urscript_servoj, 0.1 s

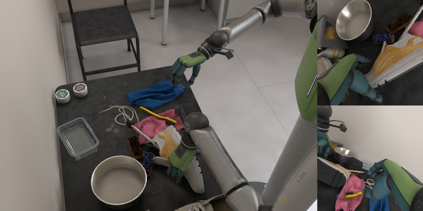R joints 21 58 -45 118 45 -20 24, 491 -134 175, 27 47 -84, 75 44 49, 42, tips 15 18 125, 21 75 125, 4 76 125, -12 76 122, -27 79 109. L joints 41 40 -60 110 44 -98 90, 446 163 92, -37 -23 -90, -74 -51 43, 96, tips 15 12 123, 21 -106 124, 4 -106 125, -13 -107 122, -28 -104 102. Camera 462 805 1101, 9 -66 -75, -99 -13 0
servoj([0.3625, 1.0108, -0.7923, 2.0609, 0.7925, -0.3424, 0.4214]) # right
rq_move(142) # right
set_thumb([0.015, 0.018, 0.125]) # right
set_index([0.021, 0.075, 0.125]) # right
set_middle([0.004, 0.076, 0.125]) # right
set_ring([-0.012, 0.076, 0.122]) # right
set_little([-0.027, 0.079, 0.109]) # right
servoj([0.7180, 0.6987, -1.0397, 1.9156, 0.7609, -1.7023, 1.5753]) # left
rq_move(0) # left
set_thumb([0.015, 0.012, 0.123]) # left
set_index([0.021, -0.106, 0.124]) # left
set_middle([0.004, -0.106, 0.125]) # left
set_ring([-0.013, -0.107, 0.122]) # left
set_little([-0.028, -0.104, 0.102]) # left

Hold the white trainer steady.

set_index([0.021, 0.076, 0.125]) # right
servoj([0.6782, 0.6984, -1.0519, 1.9059, 0.7232, -1.6525, 1.5876]) # left
